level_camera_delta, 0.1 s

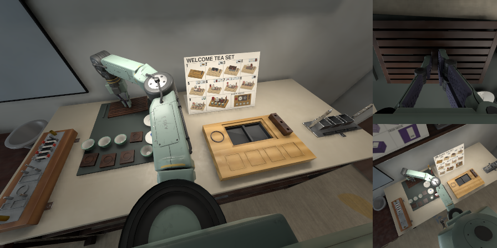R -351 486 566, 6 100 2, 97 -6 23, 12. Base. Head -11 50. Camera 529, 0 77 64, 100 0 0

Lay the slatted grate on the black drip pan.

R500495500500500500488
